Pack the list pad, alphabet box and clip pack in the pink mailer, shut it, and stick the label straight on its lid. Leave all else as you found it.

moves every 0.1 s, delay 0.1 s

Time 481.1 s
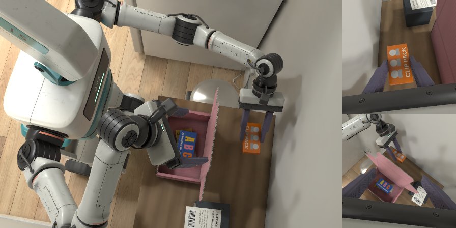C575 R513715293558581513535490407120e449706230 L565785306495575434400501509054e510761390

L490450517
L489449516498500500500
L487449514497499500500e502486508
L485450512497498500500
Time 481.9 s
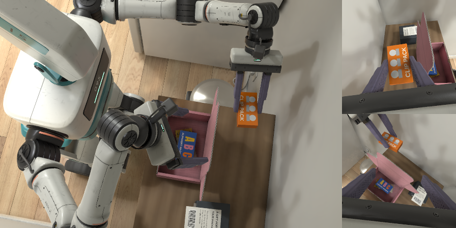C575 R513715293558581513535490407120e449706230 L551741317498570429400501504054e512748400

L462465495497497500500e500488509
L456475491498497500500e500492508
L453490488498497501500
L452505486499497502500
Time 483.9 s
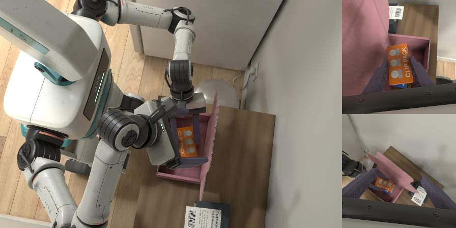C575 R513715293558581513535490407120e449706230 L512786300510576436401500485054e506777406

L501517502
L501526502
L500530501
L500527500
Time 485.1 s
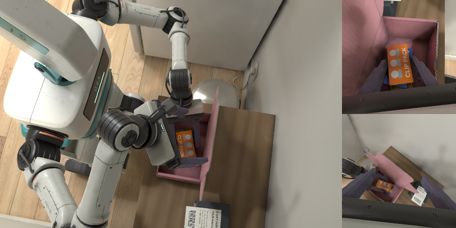C575 R513715293558581513535490407120e449706230 L512804301510576436401500485065e501786411

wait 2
R505498506 L500491501
R511495512499500501500 L500482502
R518493520498501502500 L499473504
R524494524498502502500 L498466504
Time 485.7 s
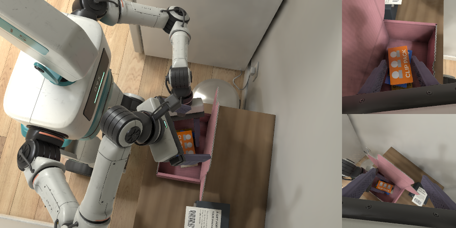C575 R515714295557581512535490407120e451705233 L512800301510576436401500485065e502784411

R528498521 L495462505
R529503513501499499500 L490463505e509482491
R523506506502498497500 L481469506e506487491
R516507500502499497500 L474476506
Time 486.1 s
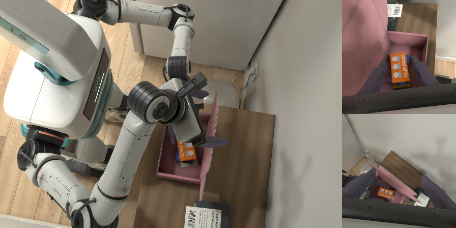C575 R527713304556582511534489407120e459702244 L510785304510576436401500484065e506776408

R507504499 L476484505
L484490503
L492496501
R500500500 L497499500
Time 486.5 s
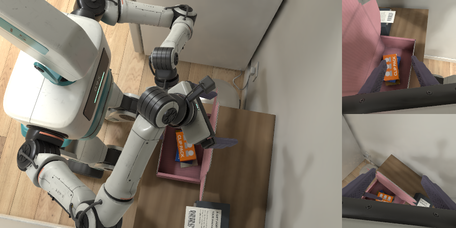C575 R531715304558581513535490407120e460704243 L500777306511576436401501484065e508773405

hold
hold
B499500499
B494500490
B484500474
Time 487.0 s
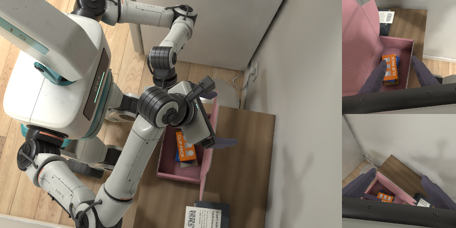C575 R531715304558581513535490407120e459704243 L499776306510576436401500485065e508772405

R498499499 B474501458
L498499499 B465502445
B461502438
R499499500 B461502437
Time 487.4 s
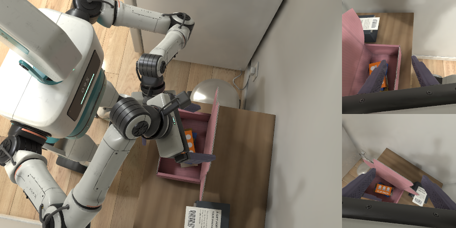C575 R516715293559581506524490403120e438704241 L484777298502576436400500496065e504772396

B464502442
B471502453
B481501469
B492500486
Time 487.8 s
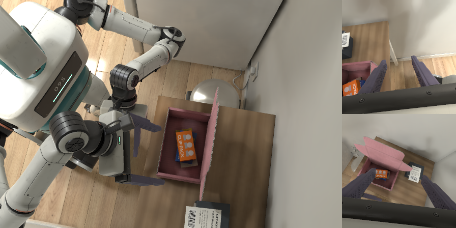C575 R489714280559581496506490401120e404704242 L460776291492576436401500514065e497772383

R503502500 L502501500 B497500492
B494500484
B488500470
R497498500 B482501457
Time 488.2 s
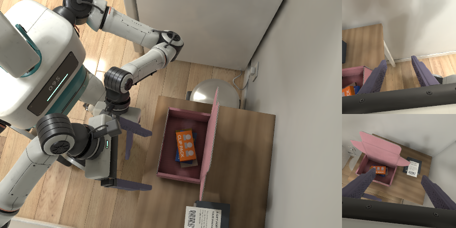C575 R484715277558581493502490401120e396704243 L455777289488576437402500518065e495772380

R498499499 B477501447
L499500500 B474501438
B471502431
B470502427
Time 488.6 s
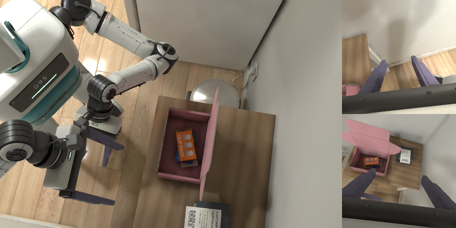C575 R463715267557581484486490401120e371704248 L436777284479576439406500533065e490772367

B469502426
B470502427
B471502430
R500500500 B473502435
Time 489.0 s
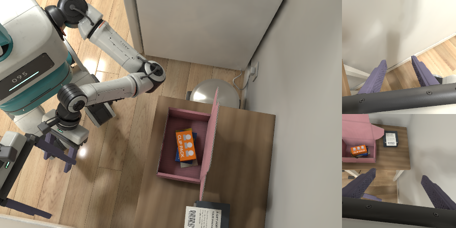C575 R430715260552581472464490407120e337704262 L408777282466577446416500554065e479772351

B476501442
B480501452
R501501500 B485501464
B491501477
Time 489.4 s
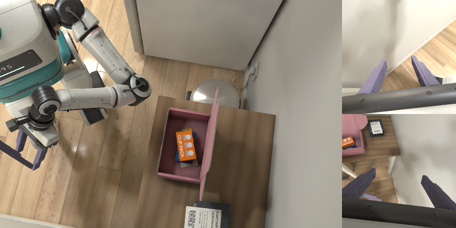C575 R404715259546581463448490415120e312704278 L385777285457577453427500568065e469772340

R502500500 B496500490
R502500499 L502500499 B493500503
B481499517
B465499530
